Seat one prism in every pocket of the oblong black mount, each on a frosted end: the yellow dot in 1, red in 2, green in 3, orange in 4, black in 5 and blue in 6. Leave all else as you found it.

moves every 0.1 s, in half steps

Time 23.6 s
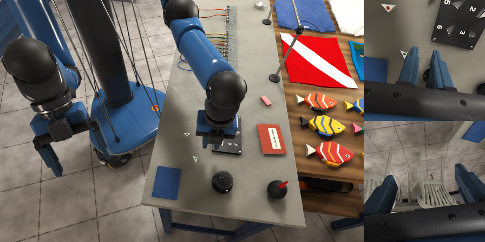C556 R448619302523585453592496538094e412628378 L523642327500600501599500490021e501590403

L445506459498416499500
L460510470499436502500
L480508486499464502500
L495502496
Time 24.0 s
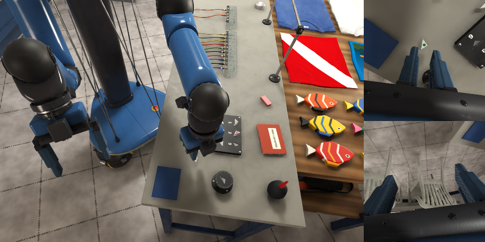C556 R448619302523585453592496538094e412628378 L514644320500600501592500538021e497582398

hold
hold
L499518504
L498536506
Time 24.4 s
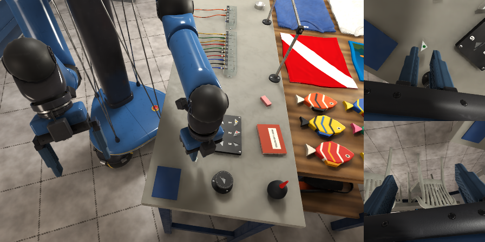C556 R448619302523585453592496538094e412628378 L514646321500600500592500538021e497583399

L498542506
L499538504
L499528502
L500516500
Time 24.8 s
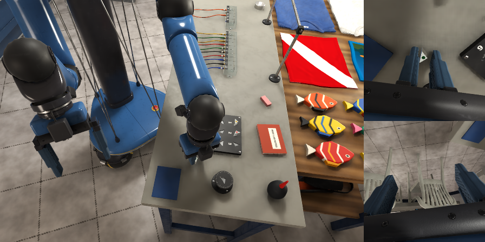C556 R448619302523585453592496538094e412628378 L514654321500600500593500538021e497583399

hold
hold
hold
L500500500
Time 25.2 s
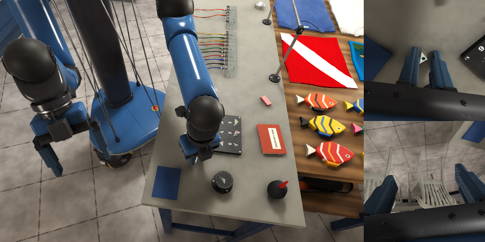C556 R448619302523585453592496538094e412628378 L514654321500600500593500538021e497582398

hold
hold
L500498500500500500479
hold
hold
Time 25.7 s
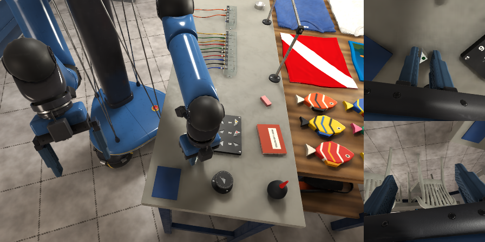C556 R448619302523585453592496538094e412628378 L514654321500600500593500538021e497582398

hold
hold
hold
hold
hold
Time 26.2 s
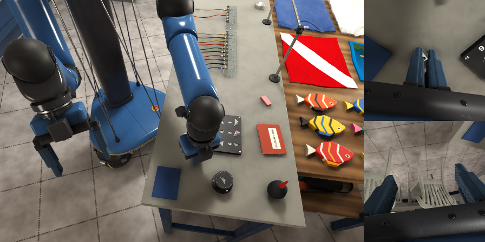C556 R448619302523585453592496538094e412628378 L514654321500600500593500538009e497582398

L500468500
L502438501500504500500
L511444506500530500500
L521466512500560500500
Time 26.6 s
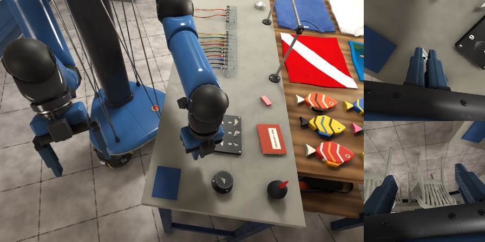C556 R448619302523585453592496538094e412628378 L515645322500600500596500528009e498585400

L532482516500582500500
L543488518500594500500
L546492519500598500500
L547498522501600498500
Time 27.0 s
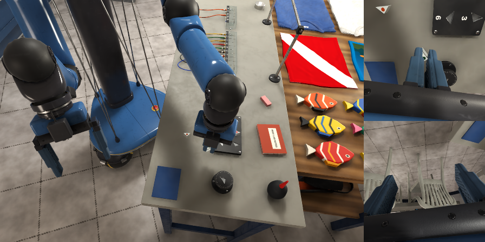C556 R448619302523585453592496538094e412628378 L522642325499600500595500470009e502588402

L546500521501600498500
L546500521500600500500
L546500519500602500500
L546502519500600500500
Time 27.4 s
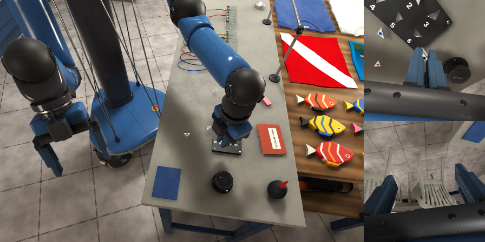C556 R448619302523585453592496538094e412628378 L534642329500600500538500408009e507589404

L544510518500600500500
L544522518498598499500
L537530516498584499500
L526530511501564498500
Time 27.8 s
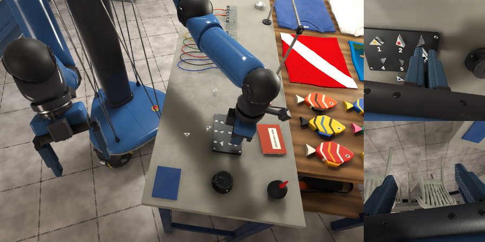C556 R448619302523585453592496538094e412628378 L544647333499600500468500405009e512589407

L512518507501536498500
hold
hold
hold
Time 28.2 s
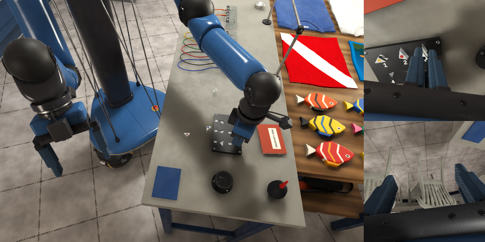C556 R448619302523585453592496538094e412628378 L545649334500600500453500412009e512589407

hold
L500512500500502500500
L501522498
L499516497
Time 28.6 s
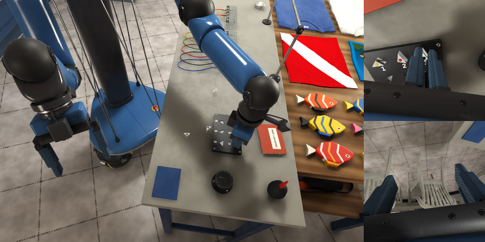C556 R448619302523585453592496538094e412628378 L545652334500600500453500412009e513589407

L499506497
L500504500
L501504503
L501502504
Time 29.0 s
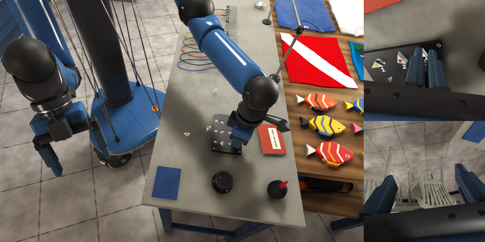C556 R448619302523585453592496538094e412628378 L545652334500600500453500412009e513589407

hold
L497498501
R499498502 L496500499
L499500497
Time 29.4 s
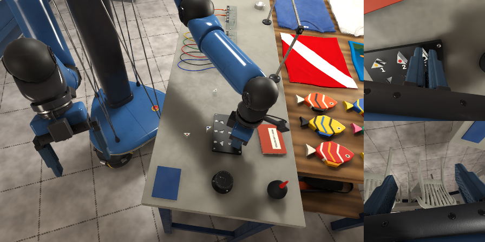C556 R448619302523585453592496538094e412628378 L545652334501600500453500412009e512589407

hold
L501502498
R500500500 L500504500
L499504502
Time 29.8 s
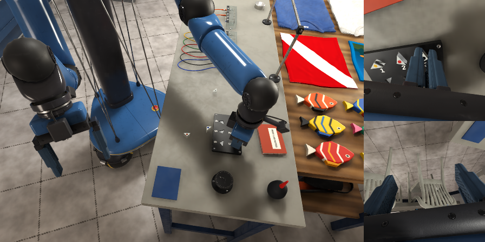C556 R448619302523585453592496538094e412628378 L545653334500600500453500412009e513588406

hold
hold
L500504500499500502512
hold
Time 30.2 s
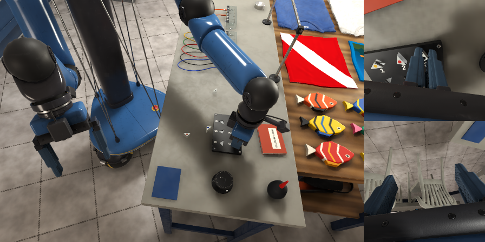C556 R448619302523585453592496538094e412628378 L545653334500600500453500412009e513589407

L500504500500500500500
hold
hold
hold
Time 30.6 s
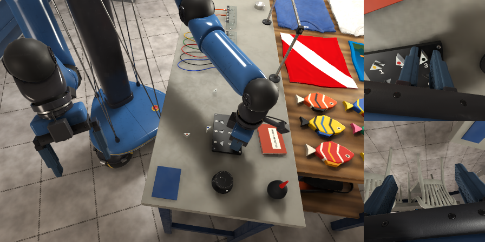C556 R448619302523585453592496538094e412628378 L545654334500600500453500412021e513589407

L499498502
hold
hold
hold
L500472500
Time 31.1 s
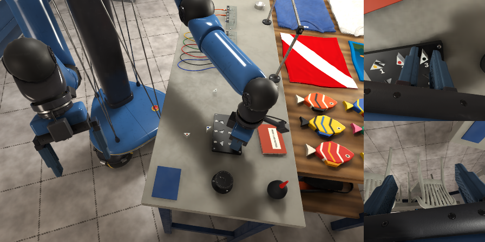C556 R448619302523585453592496538094e412628378 L545653334500600500453500412021e513589407

L496446501
L480444503500492500500
L459458508498484499500
L436478513498478499500
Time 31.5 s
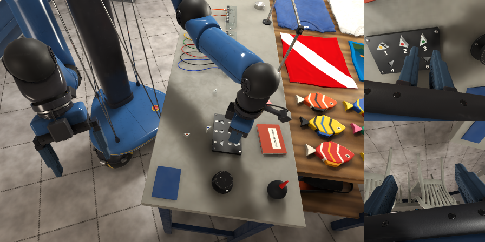C556 R448619302523585453592496538094e412628378 L541642335500600499458499409021e510594408

L419494513497474501500
L414500513497472501500
L414500515497472501500
L414500515497472501500
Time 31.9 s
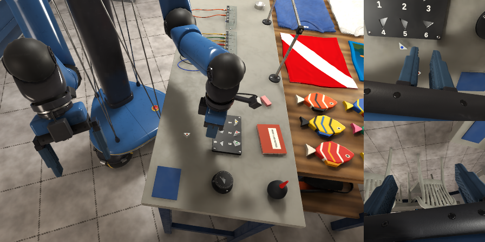C556 R448619302523585453592496538094e412628378 L523641338501600496478496403021e500606414

L418502515499472502500
L433510514499476502500
L452514508497484501500
L475510504500492500500
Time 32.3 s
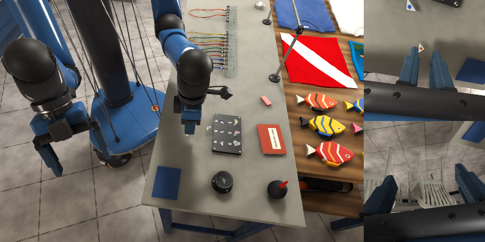C556 R448619302523585453592496538094e412628378 L508643341501600495496495400021e492612418

hold
hold
hold
L501518503504500501500
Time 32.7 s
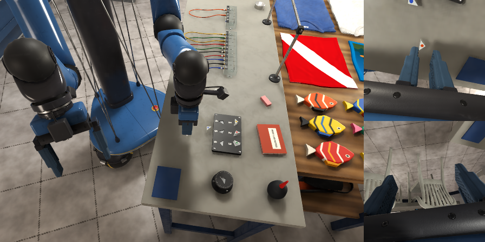C556 R448619302523585453592496538094e412628378 L507644341501600495497495400021e492612418

L503536503506500502500
L504540501506500502500
L502536501506500500500
L500526500
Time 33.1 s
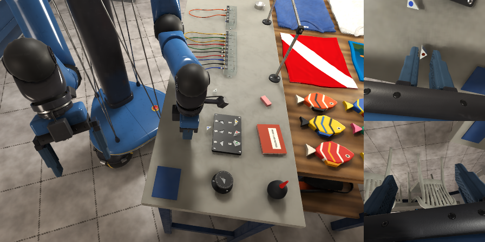C556 R448619302523585453592496538094e412628378 L508652341500600500497500400021e492612418

L499516502500500500500
L499508502
hold
hold
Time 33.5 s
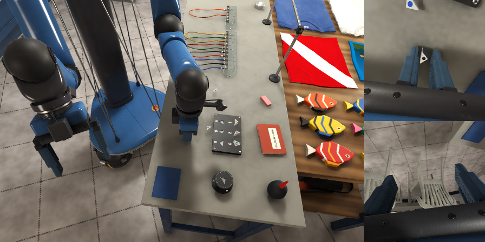C556 R448619302523585453592496538094e412628378 L508654342500600500497500400021e492613418

L500500500500500500479
hold
hold
hold
hold
